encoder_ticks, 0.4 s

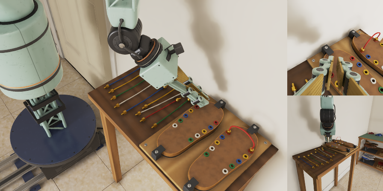R joints 75 47 133 -27 -45 -1, 337 -709 86, 48 -53 -70, -73 -69 2, 9. Torso joints 156. Base. Camera -177 -1022 760, 42 50 -75, 76 -65 0
2899,2583,3561,1739,1533,2031,9,156,0,0,2048

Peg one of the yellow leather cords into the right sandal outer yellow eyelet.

2971,2617,3582,1497,1423,1999,10,156,0,0,2048
